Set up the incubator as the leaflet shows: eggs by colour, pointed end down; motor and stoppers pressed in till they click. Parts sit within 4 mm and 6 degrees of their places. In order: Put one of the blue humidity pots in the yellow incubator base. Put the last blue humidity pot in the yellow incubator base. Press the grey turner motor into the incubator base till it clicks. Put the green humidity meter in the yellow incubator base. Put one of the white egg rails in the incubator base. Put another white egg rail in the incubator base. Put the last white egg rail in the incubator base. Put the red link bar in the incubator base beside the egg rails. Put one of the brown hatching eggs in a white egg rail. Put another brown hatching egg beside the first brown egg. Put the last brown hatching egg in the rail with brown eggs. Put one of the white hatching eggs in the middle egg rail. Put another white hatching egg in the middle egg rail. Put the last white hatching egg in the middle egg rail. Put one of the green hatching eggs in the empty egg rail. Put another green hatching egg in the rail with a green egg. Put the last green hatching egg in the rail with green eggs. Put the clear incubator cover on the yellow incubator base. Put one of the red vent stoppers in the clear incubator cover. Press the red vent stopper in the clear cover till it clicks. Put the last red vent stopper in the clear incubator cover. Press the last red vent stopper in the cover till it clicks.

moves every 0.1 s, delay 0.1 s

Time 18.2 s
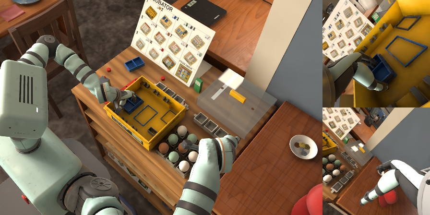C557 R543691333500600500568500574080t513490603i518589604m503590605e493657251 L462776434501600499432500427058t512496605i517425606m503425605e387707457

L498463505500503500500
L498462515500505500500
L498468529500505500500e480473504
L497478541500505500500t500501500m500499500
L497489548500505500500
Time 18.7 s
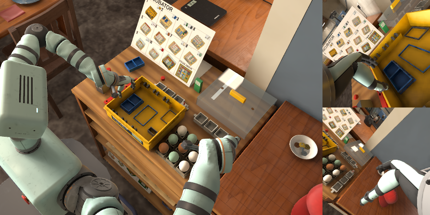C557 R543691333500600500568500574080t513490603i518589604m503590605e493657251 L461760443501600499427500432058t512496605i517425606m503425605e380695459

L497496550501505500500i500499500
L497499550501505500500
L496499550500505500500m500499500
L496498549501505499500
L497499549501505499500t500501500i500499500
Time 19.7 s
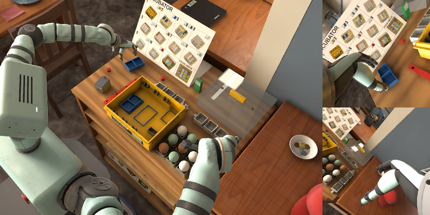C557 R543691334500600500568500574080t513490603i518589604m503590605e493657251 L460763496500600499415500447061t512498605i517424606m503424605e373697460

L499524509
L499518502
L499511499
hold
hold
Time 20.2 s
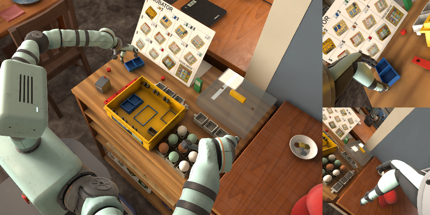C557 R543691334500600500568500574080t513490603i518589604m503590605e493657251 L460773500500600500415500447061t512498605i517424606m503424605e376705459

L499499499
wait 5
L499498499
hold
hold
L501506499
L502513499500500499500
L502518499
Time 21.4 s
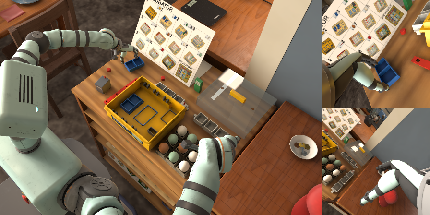C557 R543691333500600500568500574080t513490603i518589604m503590605e493657251 L460774500500600500415500447061t512498605i517424606m503424605e377706459

L501519499e509510497
L500515499
L499509499
L499504498
hold
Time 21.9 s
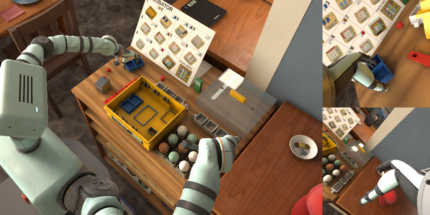C557 R543691334500600500568500574080t513490603i518589604m503590605e493657251 L461784499501600500415500447061t512498605i517424606m503424605e380711457

hold
L499499500t500498500i500501500m500503500
Lt500492500i500507500m500509500
Lt500489500i500510500m500512500
L499498499t500489500i500510500m500511500
Lt500496500i500505500m500505500
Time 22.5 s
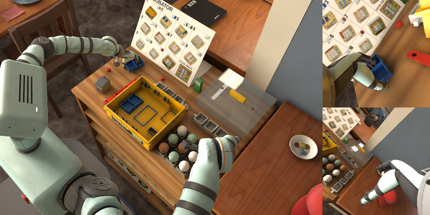C557 R543691334500600500568500574080t513490603i518589604m503590605e493657251 L461784500501600500415501447049t512491605i517430606m503431605e380711457

Lt500501500i500500499m500501500
Lt500495499i500503499m500502499
Lt501488498i500506499m500504499
L499497499t501484498i500509499m500505499
L499489499i500509499
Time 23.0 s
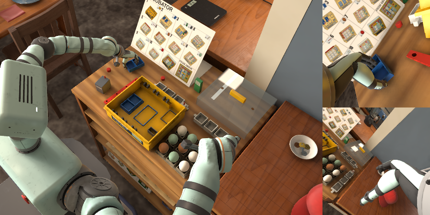C557 R543691333500600500568500574080t513490603i518589604m503590605e493657251 L461784499501600500415501447043t513489604i517434605m503434605e380711457

L499478499500499500500t500484498i500511499m500507499
L500464496500498501500
L501455491501497501500
L503453480501496501500
L505457469500496502500
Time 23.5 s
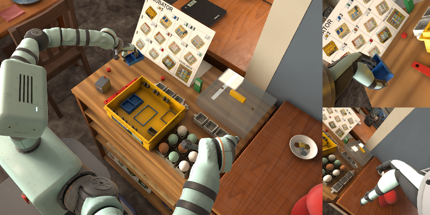C557 R543691334500600500568500574080t513490603i518589604m503590605e493657251 L462767497500600501417500444042t512489604i518435605m503434606e377702459

L508468459500496502500
L511478452500496502500e506481499
L512487448500497502500e512485498
L512494446500497502500
L511497446500496501500
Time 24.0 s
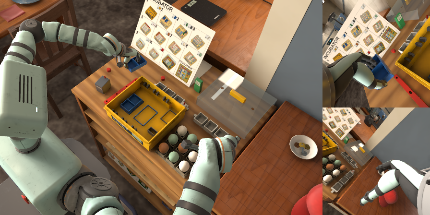C557 R543691333500600500568500574080t513490603i518589604m503590605e493657251 L468755469496600502422499438042t512489604i518435605m503434606e379689459

L511499446500496501500
L511499446500497502500
L511499446500497502500
L511501447500496502500e537496489
L511504448500496502500e539496486
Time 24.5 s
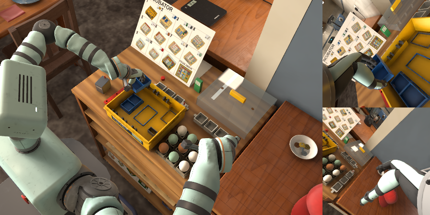C557 R543691333500600500568500574080t513490603i518589604m503590605e493657251 L473755443494600503426497433042t512489604i518435605m503434606e391688456

L511511450500496501500e540502483
L509518455500496501500
L506526466499497501500
L503529480499498501500
L500525491500498501500
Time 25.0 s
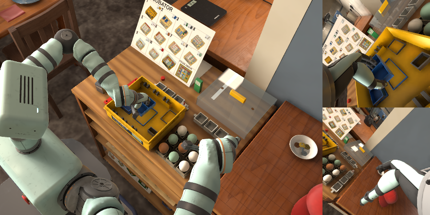C557 R543691333500600500568500574080t513490603i518589604m503590605e493657251 L478767419490600502432495427042t512489604i518435605m503434606e413693446

L499517497
L499507499
hold
hold
hold
hold
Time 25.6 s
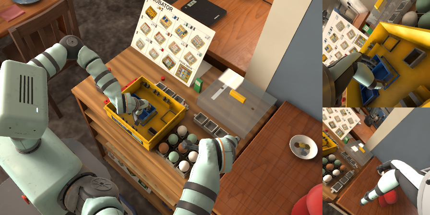C557 R543691333500600500568500574080t513490603i518589604m503590605e493657251 L479772418490599502432495427042t512489604i518435605m503434606e415697445

hold
hold
L498499501
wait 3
L499504500499500499500
L499510500
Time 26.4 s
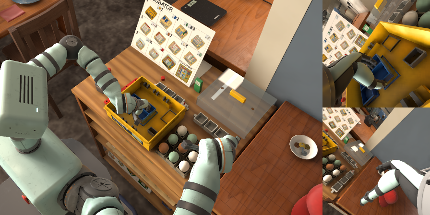C557 R543691333500600500568500574080t513490603i518589604m503590605e493657251 L478772418490599502432495427042t512489604i518435605m503434606e414697445

L499508500499500499500t502484498m501507498
L499503500
L499500500
L500499500
L502499500
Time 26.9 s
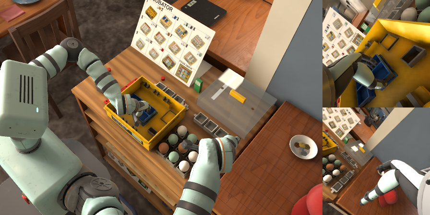C557 R543691333500600500568500574080t513490603i518589604m503590605e493657251 L479776418491600500432494427042t513489605i518435605m504435605e414700445

L502499500
L500499500500500499500
L498501500499500497500
L497503500499500495500
L497503500499500494500
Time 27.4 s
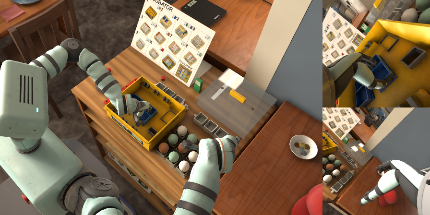C557 R543691333500600500568500574080t513490603i518589604m503590605e493657251 L480777418493600500432495427042t513489605i518435605m504435605e414701445

L496503500499500494500
L496503499499500495500
L497501500
hold
hold
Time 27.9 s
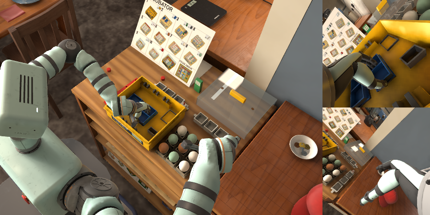C557 R543691333500600500568500574080t513490603i518589604m503590605e493657251 L479779418502600498432500427042t513489605i518435605m504435605e410704447

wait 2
Lt501492499i499505499m500503499
Lt500501500i500501500m500501500
Li500499500m500499500
Lt500501500i500498500m500498500
Lt500502500i500498500m500498500
Lt500503500i500497500m500497500
Lt500506500i500493500m500493500
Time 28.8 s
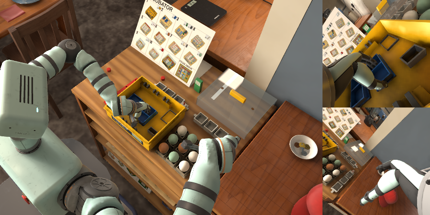C557 R543691333500600500568500574080t513490603i518589604m503590605e493657251 L479779418502600498432500427047t513492605i518432605m504432605e410704447

Lt500504500
hold
hold
L499494500
L499486500
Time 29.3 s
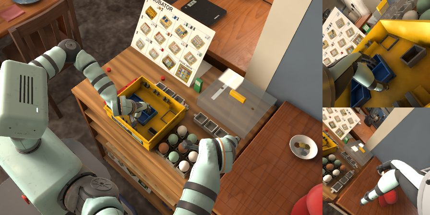C557 R543691333500600500568500574080t513490603i518589604m503590605e493657251 L479779418502600498432500427058t513496605i518426605m504426605e410704447

L496475502501499500500t500501500i500499500m500499500
L491464506502498499500
L482462513502497498500t500502500i500498500m500498500e483470510
L472469522502496499500i500498500
L465478530502496499500t500502500i500497500m500497500
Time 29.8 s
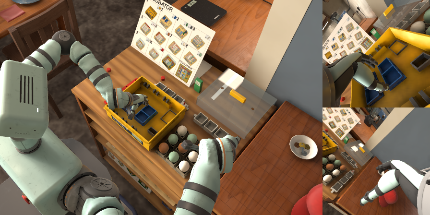C557 R543691333500600500568500574080t513490603i518589604m503590605e493657251 L475765422504600500434503425060t513497605i518425605m504424605e406694450

L462487533502497499500t500502500
L460494534503497499500t500503500i500497500m500497500
L460497534503496499500t500502500
L460499534503496499500t500502500i500498500m500498500
L460499534503497499500e452495502
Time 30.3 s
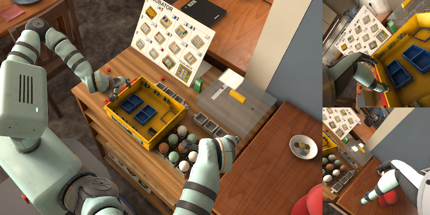C557 R543691334500600500568500574080t513490603i518589604m503590605e493657251 L455758440506600505439508421068t512501605i518421605m504421605e381688458

L460500534502496499500t500502500i500498500m500498500e452492499
L461501533502496499500
L464502530503497499500t500502500i500498500m500498500
L470501526503497499500
L477503519t500501500m500498500
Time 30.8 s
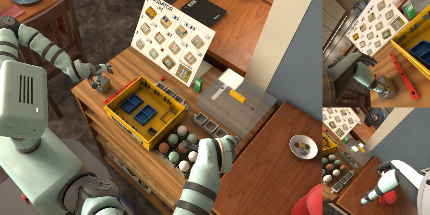C557 R543691333500600500568500574080t513490603i518589604m503590605e493658251 L435759458508599510444513418073t512503605i518418605m504418605e355685458

L486505512501499500500
L493504506501499500500
L497502501
hold
hold
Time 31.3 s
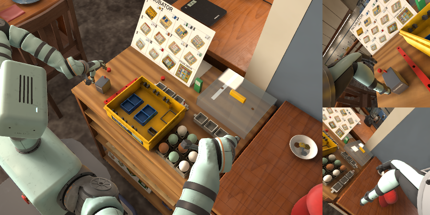C557 R543691334500600500568500574080t513490603i518589604m503590605e493658251 L428762465509599512446515417075t512504604i518417605m504417605e347686456

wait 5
L500498499
hold
hold
hold
L500505500
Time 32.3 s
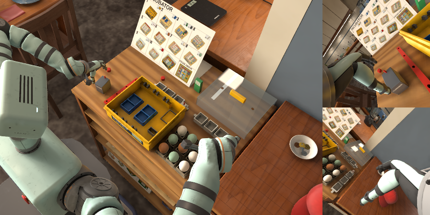C557 R543691333500600500568500574080t513490603i518589604m503590605e493658251 L428761465508599513446515417075t512504604i518417605m504417605e348686456

L501512500
L502517500
L501520500
L500519500e509510503
L499517499
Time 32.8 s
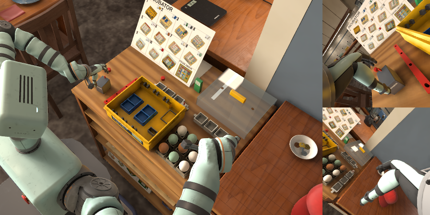C557 R543691334500600500568500574080t513490603i518589604m503590605e493658251 L429770465508599512446515417075t512504604i518417605m504417605e352692458

L499513499
L499508499
L499503499
hold
hold
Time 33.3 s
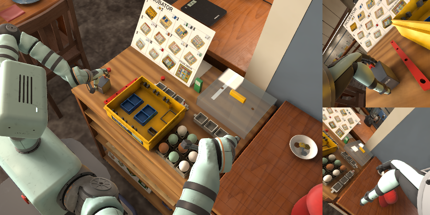C557 R543691333500600500568500574080t513490603i518589604m503590605e493657251 L429776465508599513446515417075t512504604i518417605m504417605e353695458

Lt500497500i500502500m500503500
Lt500492500i500508500m500508500
Lt500488500i500512500m500512500
Lt500489500i500511500m500512500
Li500504500m500502500
Lt501482499i499509500m500503499
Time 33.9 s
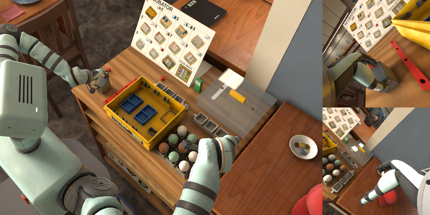C557 R543691333500600500568500574080t513490603i518589604m503590605e493658251 L429776465508599513446515417057t512496605i518426605m504426606e353695458

Lt502471496i499516499m500507499
Lt502469496i499518499m500509499
L499497500t502469494i500521497m500512498
L499490500
L499480500t502469494
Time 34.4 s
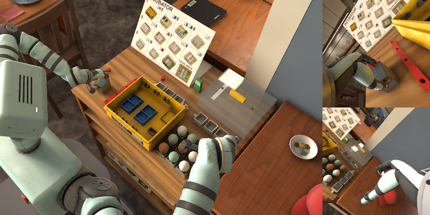C557 R543691334500600500568500574080t513490603i518589604m503590605e493658251 L429775465508599512446515417055t512494605i518427605m504426605e353694458

L499466499500501499500
L500454499500502498500
L505451496500503498500e489472493
L513453491500503498500
L526465485500502498500
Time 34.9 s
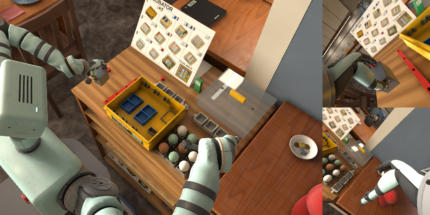C557 R543691334500600500568500574080t513490603i518589604m503590605e493657251 L430757464511599512444516418055t512494605i518427605m504427605e347684455

L537479479500502498500
L543490476500502498500e546501509
L545496475500502497500e550502507
L544497473500503497500e551505503
L543497473500503497500e551506499
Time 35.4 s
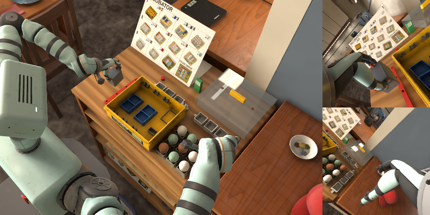C557 R543691334500600500568500574080t513490603i518589604m503590605e493658251 L450747453515598511442518421055t512494605i518427605m504427605e366681458

L543498474500502497500e549507496
L544497474500503497500e549507492
L543498474500503497500e548505488
L543499474500503497500
L544497475500503497500
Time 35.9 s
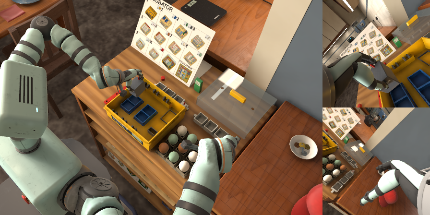C557 R543691333500600500568500574080t513490603i518589604m503590605e493658251 L475747438520597510439521423055t512494605i518427605m504427605e393684455

L543499475500502497500
L543500475500502497500
L541503476500503497500e535511478
L533512481e530515479
L523521486500501498500e522519483
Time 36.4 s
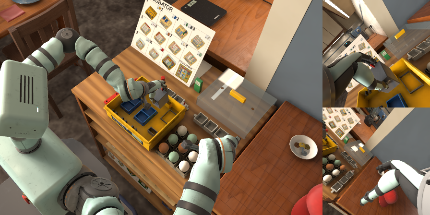C557 R543691333500600500568500574080t513490603i518589604m503590605e493657251 L500748424524597509436523426055t512494605i518428605m504427605e416689444

L513527492t504468494i499520498
L505528497
L500523500
L499516501
L498507501
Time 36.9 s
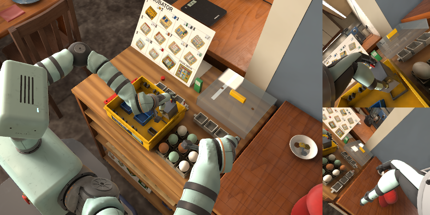C557 R543691333500600500568500574080t513490603i518589604m503590605e493657251 L508762419525596509436523427055t513494605i518427605m504427605e423699437

L498501500
hold
hold
Lt501468494m500511499
hold
hold
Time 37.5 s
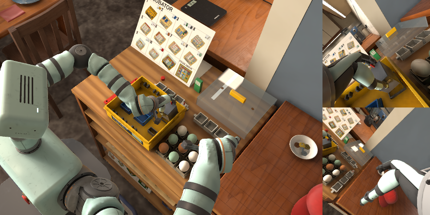C557 R543691333500600500568500574080t513490603i518589604m503590605e493657251 L508764419525596509436524427055t513494605i518427605m504427605e423701437

hold
L498498500
hold
L497497500
hold
hold
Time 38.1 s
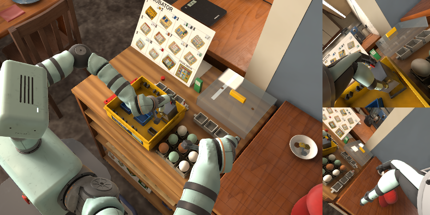C557 R543691333500600500568500574080t513490603i518589604m503590605e493657251 L508764419525596509436524427055t513494605i518427605m504427605e423701437

hold
L499502500500501499500
L499505500
L498506500
L498505500
L498503499
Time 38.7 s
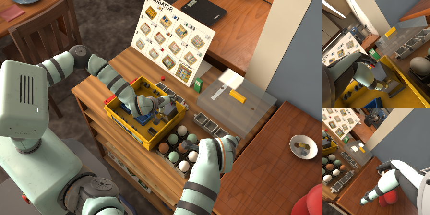C557 R543691333500600500568500574080t513490603i518589604m503590605e493657251 L508766420526596509436524427055t513494605i518427605m504427605e422703437

L498502499
hold
L497498500501500499500
L495498500e501497500
L495499500500500500500
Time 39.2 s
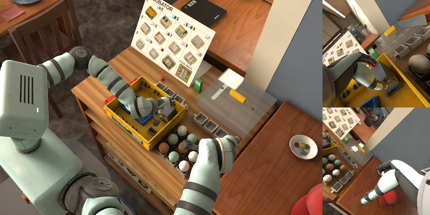C557 R543691333500600500568500574080t513490603i518589604m503590605e493657251 L507768420527596509436525427055t513494605i518427605m504427605e422704437

L497499500500500502500
L500499499500500504500
L502500499501500506500
L503501499501500508500
L504502499501500508500
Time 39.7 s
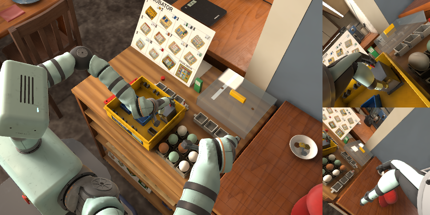C557 R543691333500600500568500574080t513490603i518589604m503590605e493658251 L507769419521597510435522428055t513494605i518427605m504426605e424703436

L504501499501500507500
L502500500501500504500
hold
L498498500500500500500
hold
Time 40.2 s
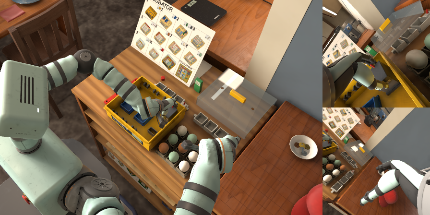C557 R543691333500600500568500574080t513490603i518589604m503590605e493658251 L509770419511599512433516428055t513494605i518427605m504427605e427702432

Lt501469494
hold
hold
L499500500
L498503500
L498505500
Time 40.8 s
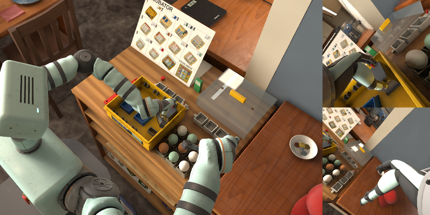C557 R543691333500600500568500574080t513490603i518589604m503590605e493658251 L509771419511599512433516428055t512494605i518427605m504426605e428703432

L498507500
L498508500
L498509501
hold
hold
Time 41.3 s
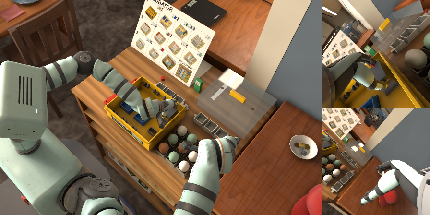C557 R543691333500600500568500574080t513490603i518589604m503590605e493658252 L509771419511599511433516428055t513493604i518426605m504425605e428704432

L498504501
L498501501
L498499500
L497497500
hold
hold
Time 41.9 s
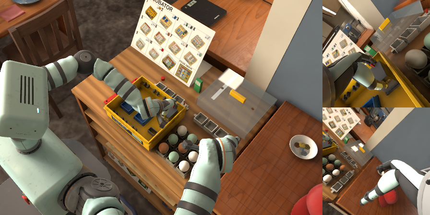C557 R543691333500600500568500574080t513490603i518589604m503590605e493658252 L509771419511599511433515428055t513493605i518426605m504426605e427703432

hold
Lt501484499i499511500m500506500
Lt500501500i500501500m500501500
Li500499500m500499500
Lt500501500i500499500m500499500
L498498500t500502500i500498500m500498500
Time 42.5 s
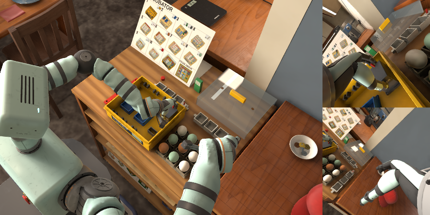C557 R543691333500600500568500574080t513490603i518589604m503590605e493657251 L509771419511599511433516428060t513495605i518423605m504423606e427703432

Lt500502500i500498500m500498500
Lt500507500i500495500m500495500
Lt500505500i499496500
Lt500503500i499499500m499499500
Li499502500m499502500
Lt500499500
hold
L498494500
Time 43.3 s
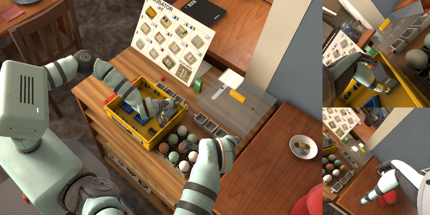C557 R543691333500600500568500574080t513490603i518589604m503590605e493658251 L509771419511599511433516428068t513501605i517421605m503421606e427703432

L498487500
L499479500499500501500e500485501
L499470500497500503500
L499466500495500505500
L499467501493500506500
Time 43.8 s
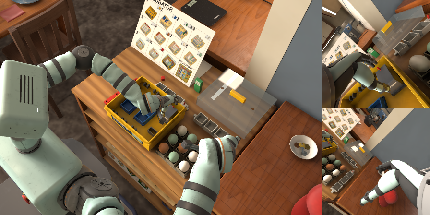C557 R543691333500600500568500574080t513490603i518589604m503590605e493657251 L509762419509599509432513427067t513500605i517421605m503421606e427697433

L500473501494500505500
L499481501496500504500
L499487500497500503500
hold
hold
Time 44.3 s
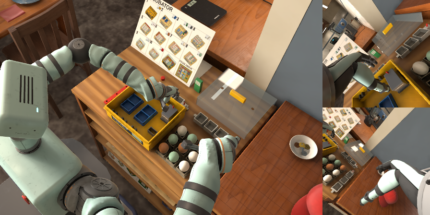C557 R543691333500600500568500574080t513490603i518589604m503590605e493657251 L509750419500600500432500427067t513500605i517421605m503421606e426690434

hold
hold
B500499500
B503493500
B508481500
B513468501
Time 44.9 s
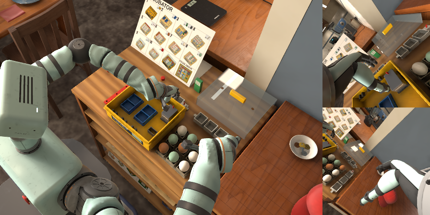C557 R544690333501600500568500574080t513490603i518589604m503590605e494657251 L510750419501600500432500427067t513500605i517421605m503421606e427690433

B517458501
B520451501
B522447501
B522446500
B521450500
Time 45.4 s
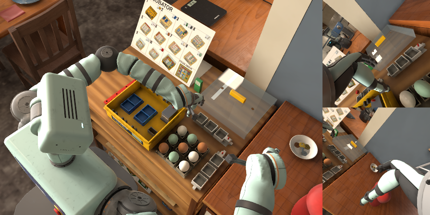C557 R572692323500600500568500574080t513490603i518589604m503590605e518658242 L538750409500600500432500427067t513500605i517421605m503421606e451690424

B518458501
B513468501
B508480500
hold
hold
